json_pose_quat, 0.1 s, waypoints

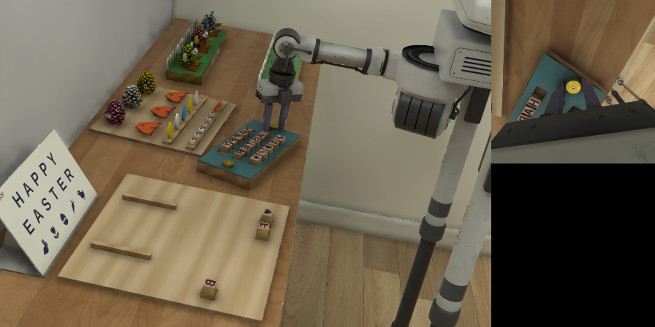R 543 -367 847, 0 0 -100, -87 -50 0, 32. Base. Camera 466 1363 1661, 7 -88 -48, -98 -15 13
{"arm": {"position": [0.543, -0.367, 0.847], "rotation": [0.002, 0.866, -0.501, -0.001], "gripper": 0.032}, "base": [0.000, 0.000, 0.000]}

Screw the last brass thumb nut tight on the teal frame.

{"arm": {"position": [0.542, -0.368, 0.846], "rotation": [0.001, 0.983, -0.186, 0.000]}}
